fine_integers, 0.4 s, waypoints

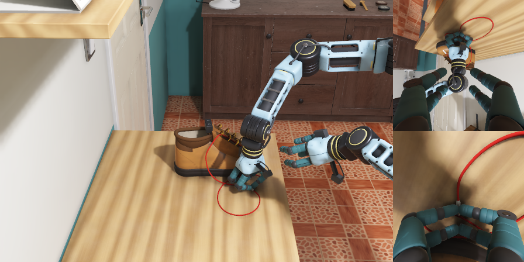R 532 -134 -6, 4 -7 -100, 90 45 1, 0, tips 19 -7 109, 19 7 108, -19 6 108, -19 -6 108. L 443 -7 204, 50 -70 -50, 81 58 0, 41, tips 19 28 131, 19 -28 131, -19 -29 131, -19 28 131. Base. Camera 789 982 875, -8 -86 -51, -100 9 0
53213,-13367,-590,16158,26070,-610,0,1858,-717,10855,1857,709,10832,-1857,622,10826,-1857,-633,10830,44265,-681,20397,9846,19111,-5658,4054,1857,2829,13086,1857,-2844,13128,-1857,-2854,13122,-1857,2832,13101,0,0,0

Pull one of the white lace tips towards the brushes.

53164,-13410,790,16161,26057,-635,0,1858,-506,10756,1857,418,10674,-1857,287,10598,-1857,-298,10602,44281,-695,20391,9844,19112,-5663,4045,1856,2833,13083,1857,-2847,13122,-1857,-2856,13116,-1857,2839,13096,-6,1,-3
